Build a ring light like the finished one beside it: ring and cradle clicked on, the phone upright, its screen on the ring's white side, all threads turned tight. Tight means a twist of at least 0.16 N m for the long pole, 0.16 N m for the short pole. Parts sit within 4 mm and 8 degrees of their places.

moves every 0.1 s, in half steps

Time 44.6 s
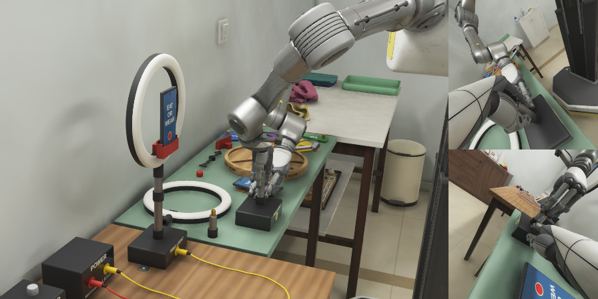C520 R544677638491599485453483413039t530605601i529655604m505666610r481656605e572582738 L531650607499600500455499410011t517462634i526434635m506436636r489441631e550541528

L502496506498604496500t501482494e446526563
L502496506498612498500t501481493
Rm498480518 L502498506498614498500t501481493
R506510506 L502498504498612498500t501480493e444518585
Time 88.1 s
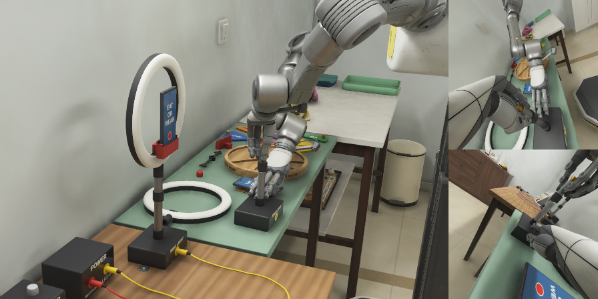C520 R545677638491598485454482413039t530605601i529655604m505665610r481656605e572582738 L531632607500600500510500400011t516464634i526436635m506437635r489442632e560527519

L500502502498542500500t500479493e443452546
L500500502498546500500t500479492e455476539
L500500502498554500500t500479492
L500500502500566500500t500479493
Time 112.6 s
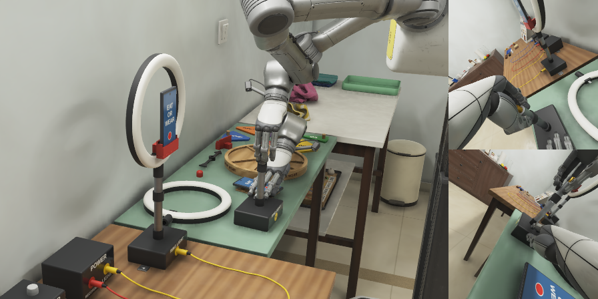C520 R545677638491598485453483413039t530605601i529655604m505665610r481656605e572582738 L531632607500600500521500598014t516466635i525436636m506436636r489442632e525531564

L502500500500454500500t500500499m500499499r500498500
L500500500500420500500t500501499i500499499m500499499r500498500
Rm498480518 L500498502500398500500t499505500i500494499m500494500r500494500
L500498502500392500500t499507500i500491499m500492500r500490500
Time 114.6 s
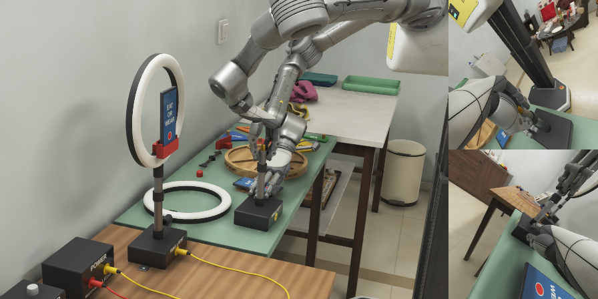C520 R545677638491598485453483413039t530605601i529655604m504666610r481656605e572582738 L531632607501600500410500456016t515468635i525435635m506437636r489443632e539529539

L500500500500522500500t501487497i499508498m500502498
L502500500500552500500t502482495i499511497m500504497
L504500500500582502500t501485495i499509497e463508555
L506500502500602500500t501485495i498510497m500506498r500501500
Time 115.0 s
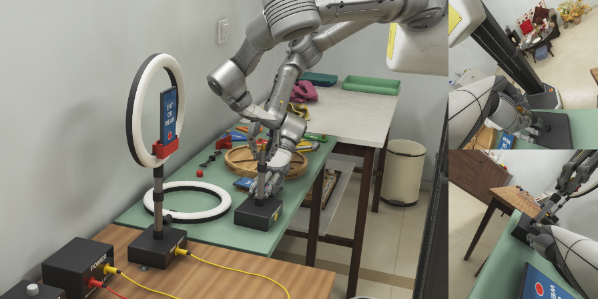C520 R545677638491598485453483413039t530605601i529655604m505666610r481656605e572582738 L531632607500600501401500489012t516465634i525438635m506437635r489443632e535530545

L506498500500610500500t501483495
L506498498498610500500t502480493i498511496m500506497e466508563
R504510504 L506498498498610502500t502477492i498512495m500506497
L506498498498610502500t502477492e477502549
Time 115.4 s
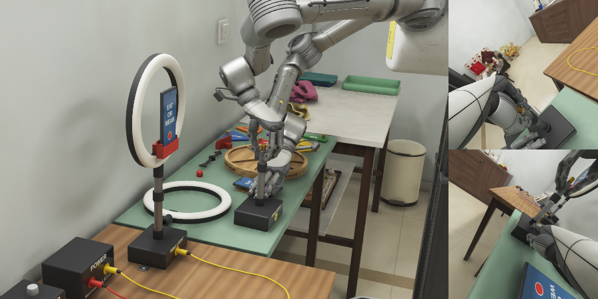C520 R544677638491598485453483413039t530605601i529655604m505666610r481656605e572582738 L531632606500600501422500562011t516466634i525439635m506438635r489444632e529532557

L508498496498610500500t502478493i498511496
Rm497480518 L506498496498610500500t502477492
L506498496500610500500t502477492e492494518
L508498496500596500500t502477492m500505498
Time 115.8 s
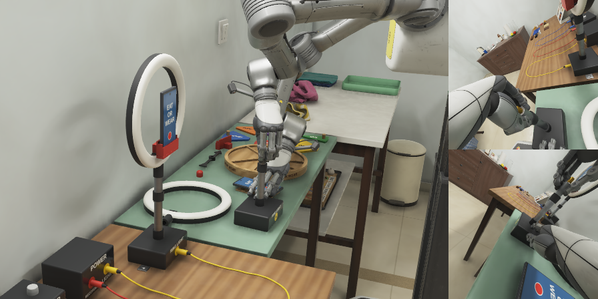C520 R544677638491598485453483413039t530605601i529655604m506666610r481656605e572582738 L531632606500600501488500599011t516466634i525439635m506439635r489444632e526531563

L508498494500576500500t502477492
Rm496480518 L508498494498548500500t502477493
Lt502477492
Lt502477492
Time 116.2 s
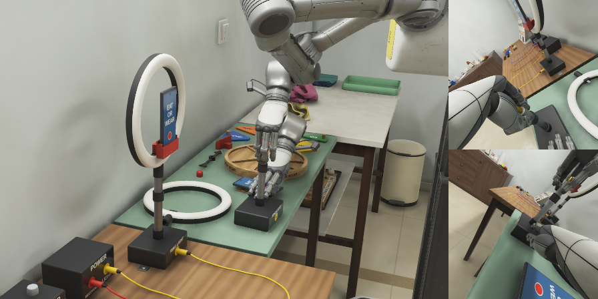C520 R544676638491598485454482413039t530605601i529655604m506666610r481656605e572582738 L532632606500600500526500597011t516466634i524438636m507438635r489444632e526531563

L506500496500500500500t502478492
Lt502478492
Rm496480517 L502498500t502478492
Lt502478492
Rm496480517 L504498498t501478492
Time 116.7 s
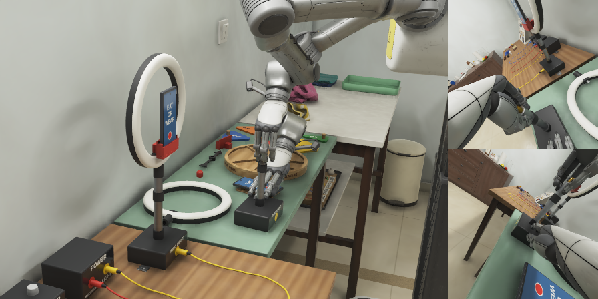C520 R544676638491598485454483413039t530605601i529655604m505665611r481656605e572582738 L531632606500600500526500597011t516466634i524438636m507438635r489444632e526531563

Rm496480517 Lt501478492
Lt501478492
L502498500t501478492
Rm496481516 Lt501478492
L502498500t501478492i499512495
Lt501478492
Lt501478492i498512495
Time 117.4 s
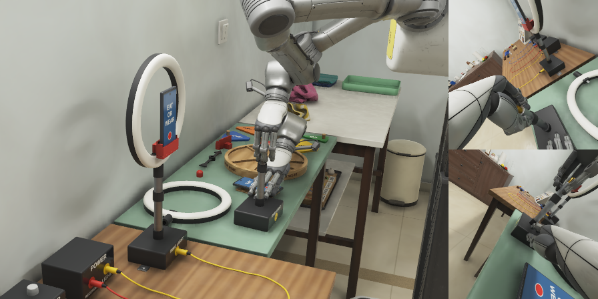C520 R545676638491598485454483413039t530605601i529655604m504665610r481656605e572582738 L531632606500600500526500597011t516465634i526438635m506438635r489444632e526531564

Lt501478493
L502498500t501478493
Lt501479493
Rm497481517 Lt501484495i498509497m500505498
L506498496500496500500t500494498i500503499m500502499
Rm497482517 L508498492500490500500t500501500i500499500m500499500
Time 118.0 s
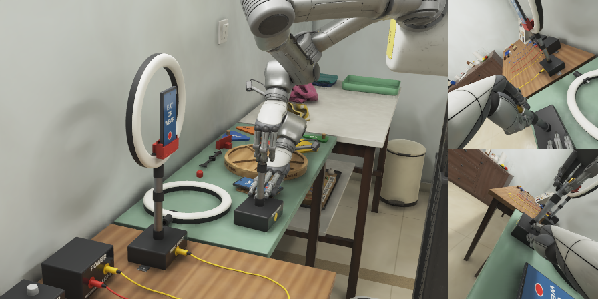C520 R544676638491598485454483413039t530605601i529655604m504665610r481656605e572582738 L531632606500600500525500597012t516466634i525438636m507438636r489444632e526531564

Rm497482517 L510498496500482500500r500499500
L508498500500470500500i500499500r500498500
Rm497482516 L504500502500442500500t500499500i500499500m500498500r500498500
R504512506m497483515 L502500502500414500500t500501499i500498499m500496500r500496500
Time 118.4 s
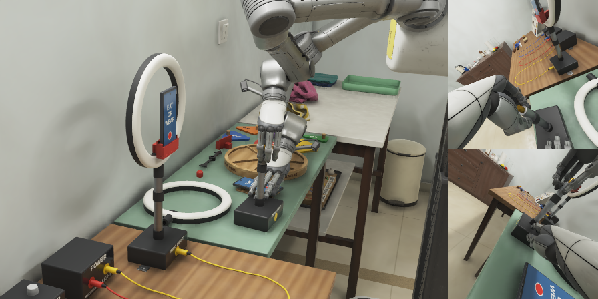C520 R545676638491598485454483413039t530605601i529655604m504666611r481656605e572582738 L532632606500600500501500600016t515469635i525436636m507437635r489442632e526531563

L500500502500398500500t499505499i500493499m500492500r500492500
Rm497482516 L500498502500394500500t499506499i500492500m500492500r500490499
L500498502500394498500r500490500
L502498500500398498500t501496501i499501501m500503500r500504500e517500462
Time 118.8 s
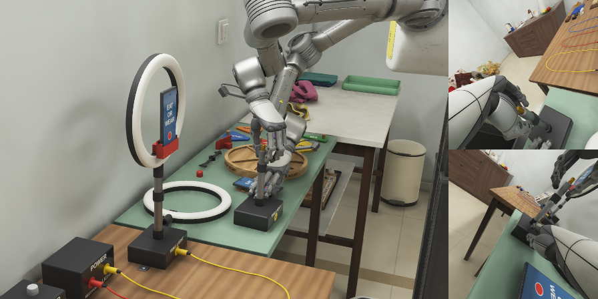C520 R545677638491598485454483413039t530605601i529655604m504666610r481656605e572582738 L532632606500600500433500574030t515474634i525428635m507428635r489432631e528532559

L500498500500416500500i500504500m500505500r500505500
L500498500500438500500t501494500i500506500m500505500r500505500
L500498502502466500500t500498500i500506500m500505500r500505500
L502498500502486500500i500505500m500505500r500505500
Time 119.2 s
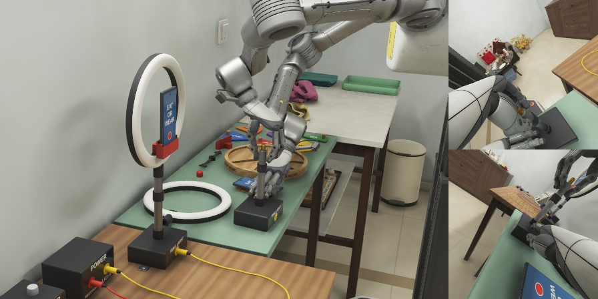C520 R545677638491599485454483413039t530605601i529655604m504666610r481656605e572582738 L532632606500600500407500537021t515471635i525434636m507434636r489438632e531532553

Rm498482516 L502500500i500506500m500506500r500506500
L502500500500500500500i500506500m500506500r500505500
Li500506500m500506500
Li500506499m500501499
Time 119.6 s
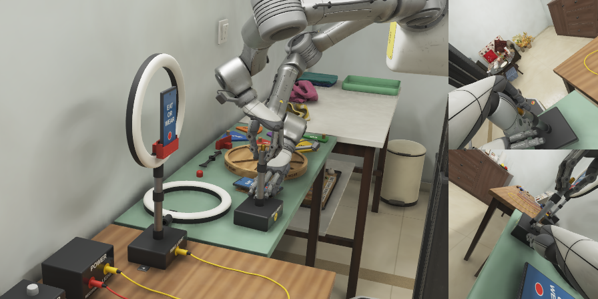C520 R545677638491599485454483413039t530605601i529655604m505666610r481656605e572582738 L532632606500600500407500536015t515471635i525440636m507440636r489445632e531532552

Lt502478494i498510496m500505497r500501500
Lt505460484i496518491m499510495
L500498502500504500500t505458482i496519490m499511494
L502498500500516500500t505461483
